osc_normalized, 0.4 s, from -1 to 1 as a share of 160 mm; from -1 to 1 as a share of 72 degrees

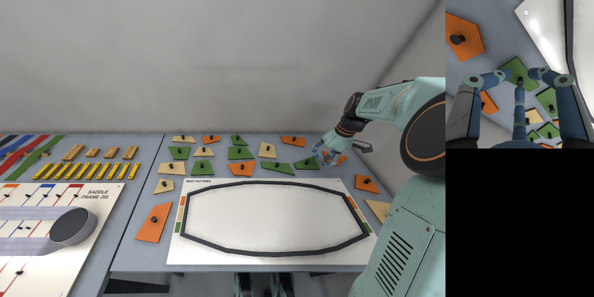R 475 -216 80, 3 -2 -100, -38 92 -3, 31, tips 0 -24 146, 20 11 146, -20 12 146. Base. Head 0 46. Camera 68 210 562, 69 0 -72, 0 -100 0

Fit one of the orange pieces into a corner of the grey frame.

[0.643, 0.108, -0.051, -0.008, -0.029, 0.001, 0.57, 0.000, 0.000, 0.000, 0.000, 0.000, 0.000, 0.000, 0.000, 0.000, 0.000, 0.000, 0.000, 0.000, 0.000]
